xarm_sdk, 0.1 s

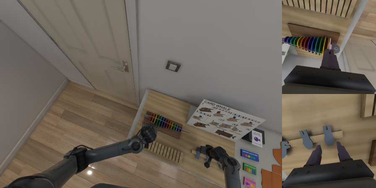R 210 -473 64, 0 0 -100, 24 97 0, 50. L 322 -43 233, 32 -8 -94, 25 97 0, 3. Base. Camera 218 8 1041, 39 5 -92, 13 -99 0
right.set_servo_cartesian([210.1, -473.2, 63.7, -180.0, 0.1, 165.9])
right.set_gripper_position(453)
left.set_servo_cartesian([321.6, -43.2, 233.2, -179.8, 19.4, 165.9])
left.set_gripper_position(28)
base.move(0.0, 0.0, 0.0)

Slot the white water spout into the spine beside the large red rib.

right.set_servo_cartesian([210.3, -473.7, 63.9, -179.9, 0.0, 165.9])
left.set_servo_cartesian([367.5, -26.9, 241.7, -179.9, 19.6, 165.9])
left.set_gripper_position(0)
base.move(0.0, 0.1, 0.0)
